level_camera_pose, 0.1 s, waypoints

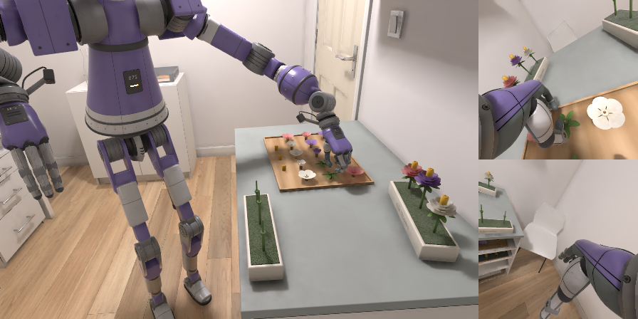R -377 269 485, 0 100 0, 61 0 -79, 96, tips 15 -12 123, 21 106 124, 4 106 125, -13 107 122. L 274 502 834, 0 100 0, -36 0 93, 11, tips 17 -29 106, 18 -66 108, 6 -43 74, -10 -40 66. Base. Camera 542, -3 47 88, 100 6 0
R406567371500600500561500421096t500500500i500500500m500500500r500500500 L568626459500600500464500593011t500500500i500500500m500500500r500500500 B500500500

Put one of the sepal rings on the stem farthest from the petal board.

L568627459500600500463500593011i499500499
